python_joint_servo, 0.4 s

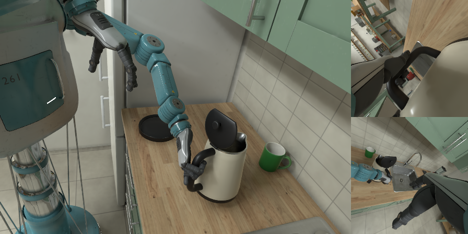R joints 112 11 -79 104 -104 101 -90, 411 23 446, 0 0 -100, 100 0 0, 96, tips 15 -12 123, 21 106 124, 4 106 125. L joints 68 34 -90 77 8 -15 -24, 665 146 178, 95 13 -28, -5 95 29, 0, tips 60 -100 75, 22 -50 83, 7 -38 74. Torso joints 488. Camera 767 -378 713, -34 75 -57, 87 48 11
right.servo_j([1.952, 0.183, -1.380, 1.808, -1.822, 1.763, -1.569])
right.gripper.move(0.096)
right.move_thumb(0.015, -0.012, 0.123)
right.move_index(0.021, 0.106, 0.124)
right.move_middle(0.004, 0.106, 0.125)
left.servo_j([1.182, 0.588, -1.578, 1.337, 0.145, -0.266, -0.418])
left.gripper.move(0.000)
left.move_thumb(0.060, -0.100, 0.075)
left.move_index(0.022, -0.050, 0.083)
left.move_middle(0.007, -0.038, 0.074)
torso.move(0.488)

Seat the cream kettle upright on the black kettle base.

right.servo_j([1.953, 0.185, -1.379, 1.815, -1.821, 1.765, -1.564])
left.servo_j([1.114, 0.639, -1.513, 1.562, 0.043, -0.627, -0.374])
left.move_thumb(0.064, -0.096, 0.080)
left.move_index(0.022, -0.048, 0.079)
left.move_middle(0.005, -0.038, 0.066)
